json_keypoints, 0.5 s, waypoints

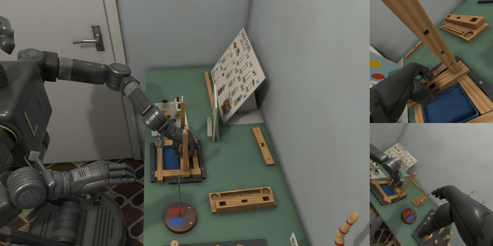R 371 -318 313, 38 18 -91, 82 38 42, 96, tips 15 -12 123, 21 106 124, 4 106 125, -13 107 122, -28 104 102. L 589 -5 42, 1 1 -100, -100 2 -1, 27, tips 15 -25 124, 24 -67 125, 6 -67 125, -10 -43 56, -22 -42 51. Base. Camera 535 -809 1021, 5 71 -71, 100 -7 0
{"right": {"points": [325.0, -339.2, 422.0, 322.7, -339.6, 288.7, 418.4, -295.7, 337.5], "thumb": [15.0, -12.0, 123.1], "index": [21.1, 105.6, 124.2], "middle": [4.0, 106.3, 125.3], "ring": [-12.5, 106.7, 121.6], "little": [-28.1, 104.4, 102.2]}, "left": {"points": [587.0, -6.5, 162.4, 565.4, -4.4, 42.1, 612.0, -5.4, 42.7], "thumb": [14.5, -25.5, 124.0], "index": [23.7, -67.1, 125.1], "middle": [5.5, -67.0, 124.9], "ring": [-10.1, -43.2, 55.8], "little": [-21.9, -41.9, 51.1]}, "base": [0.0, 0.0, 0.000]}

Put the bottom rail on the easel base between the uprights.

{"right": {"points": [325.1, -339.2, 421.9, 322.8, -339.5, 288.7, 418.5, -295.6, 337.4]}, "left": {"points": [586.7, -5.8, 160.6, 560.9, -3.5, 40.3, 615.5, -4.7, 41.0], "thumb": [14.8, -21.2, 124.3], "index": [24.1, -71.9, 125.3], "middle": [5.7, -71.8, 125.3], "ring": [-10.3, -43.4, 55.6], "little": [-21.2, -41.1, 51.9]}, "base": [0.1, -0.1, 0.000]}
